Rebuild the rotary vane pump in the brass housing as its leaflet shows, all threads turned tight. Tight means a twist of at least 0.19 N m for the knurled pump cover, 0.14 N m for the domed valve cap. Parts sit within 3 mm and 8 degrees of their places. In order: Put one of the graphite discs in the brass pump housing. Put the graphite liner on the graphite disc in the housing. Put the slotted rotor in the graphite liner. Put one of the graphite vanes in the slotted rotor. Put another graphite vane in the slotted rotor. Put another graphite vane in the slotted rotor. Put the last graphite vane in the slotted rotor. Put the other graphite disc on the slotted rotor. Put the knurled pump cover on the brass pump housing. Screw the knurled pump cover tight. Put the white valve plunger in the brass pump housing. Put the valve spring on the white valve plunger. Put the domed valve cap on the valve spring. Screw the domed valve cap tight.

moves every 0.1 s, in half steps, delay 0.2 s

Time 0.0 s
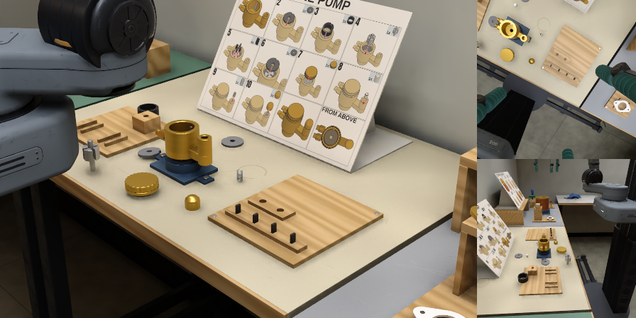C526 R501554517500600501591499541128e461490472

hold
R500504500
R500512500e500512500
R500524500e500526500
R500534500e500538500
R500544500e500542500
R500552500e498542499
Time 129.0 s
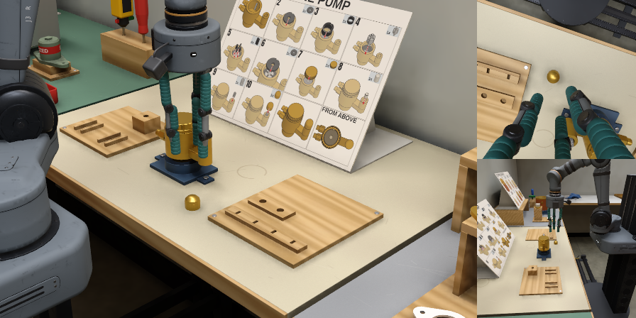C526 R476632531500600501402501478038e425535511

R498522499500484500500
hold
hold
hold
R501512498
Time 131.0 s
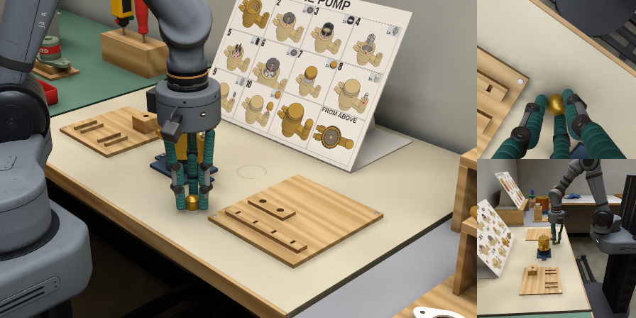C526 R475655527500600500412500452026e436538514

hold
hold
hold
R500484500
R500464500500496500500
R498438499500482500500
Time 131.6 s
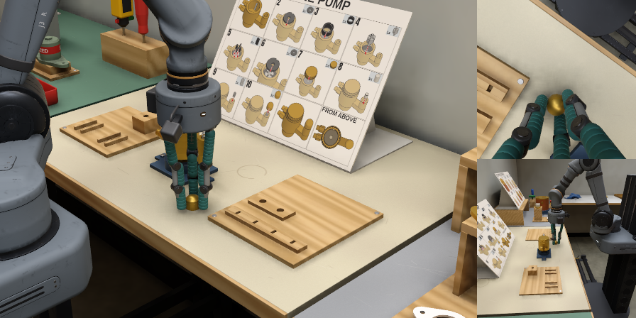C526 R475655527500600500412500452025e436538514

R498416499500468500500
R501402506500460500500
R502404514499458502500
R508418533499458502500
R512438551500462503500
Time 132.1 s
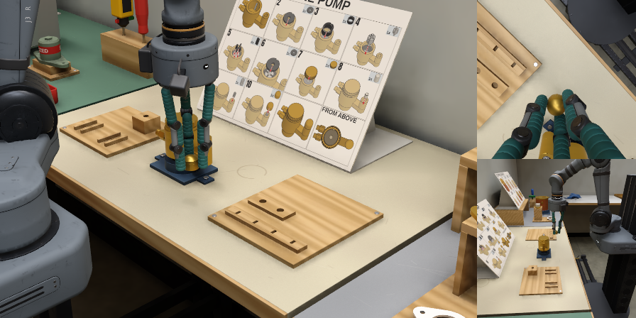C526 R476634528501600501426501432025e425535510

R510464553500470503500
R510488547500476500500
R510500553500476500500
R511504558503474500500
R511510548503478500500
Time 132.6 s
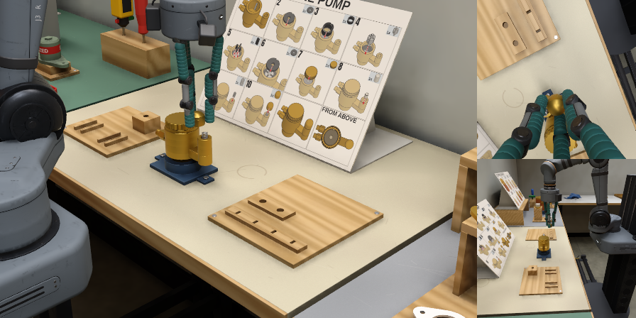C526 R478622540500600499450500414025e426535512

R508512533503484500500
R502508517
hold
R500500500500500500500
hold
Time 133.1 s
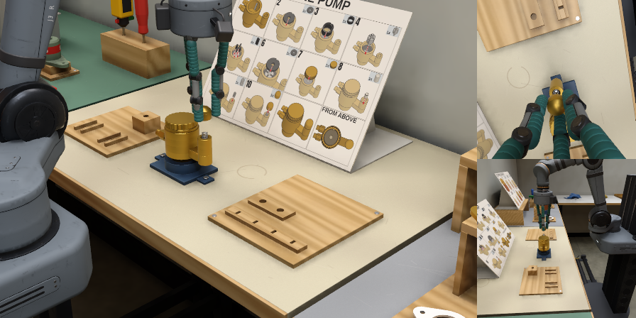C526 R480625550500600500463500407025e432537517

hold
R500510500
R500520500
R500526500
R500524500
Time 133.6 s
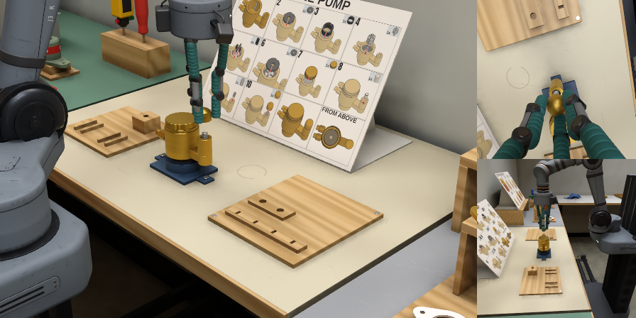C526 R480626550500600500463500407025e432537517

R500520500
R500516500
R500514500
R500512500
R500506500
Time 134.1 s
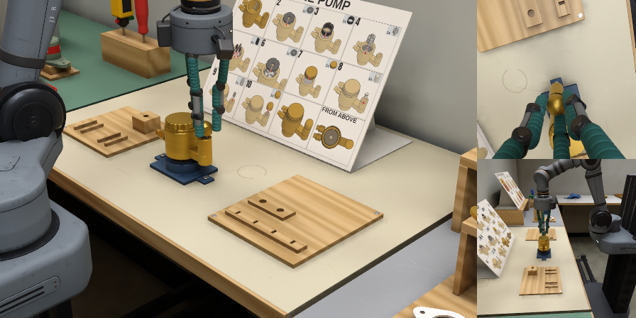C526 R480632550500600500463500407025e434537519

hold
hold
R500504500500544500500
R500504500500590500500
R500504500500606500500e494508508
R500504500500610500500
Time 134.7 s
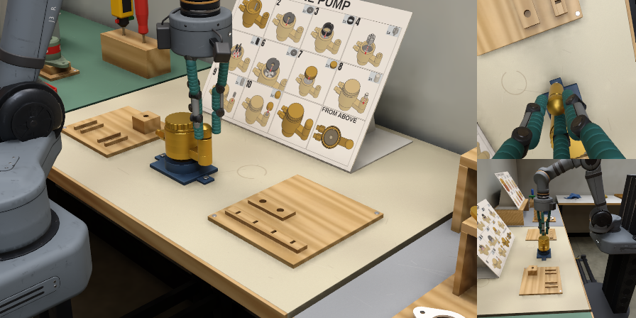C526 R480633550500600500451500413025e434537519

R500504500500610500500
R502504501500608500500
R500504500500608500500
R500504500502612501500
R500504500502610501500
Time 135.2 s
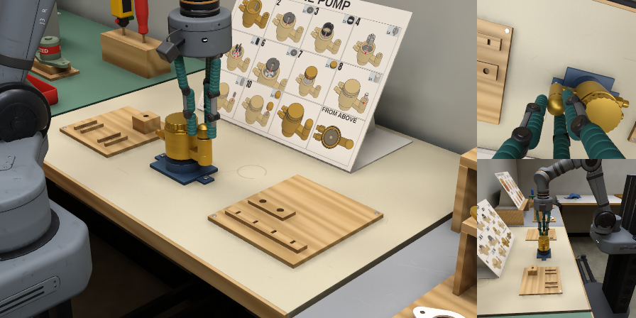C526 R480633550501600500400501494025e432539520

R500504500502610501500
R500504500502608501500
R502504501502610501500
R502504501502610501500
R502502501502610501500e498510503
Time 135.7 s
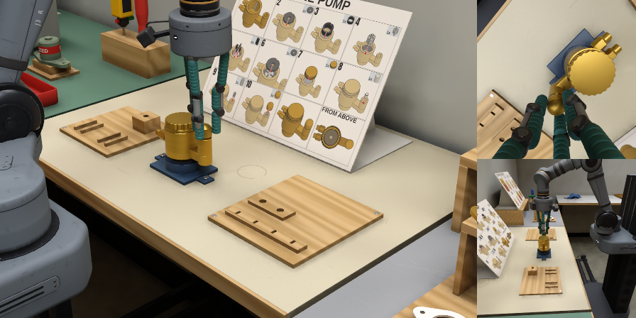C526 R480633550500600500443500582025e432539520

R502502501502610501500
R500502500500610500500
R502502501500610500500
R502502501500610500500
R502502501500608500500
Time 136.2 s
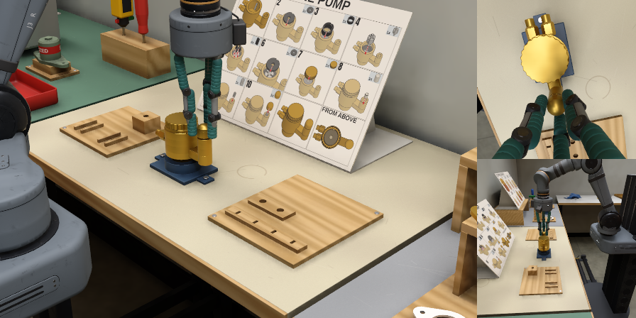C526 R480633550500600500541500591025e431541521

R502502501500608500500
R502502501500608500500
R502502501502608501500
R502502501502610501500
R502502501500602500500
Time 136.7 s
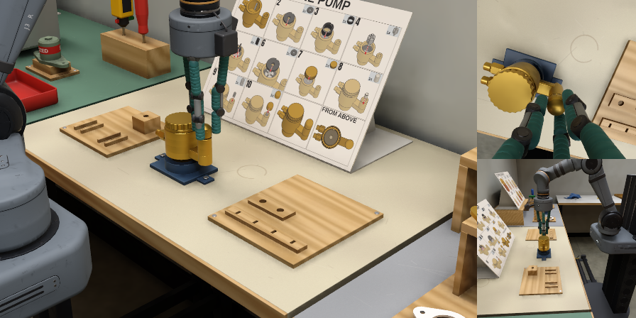C526 R480633550500600500599500513025e431542521

R502502501500564500500
hold
hold
hold
R502502501500500500510
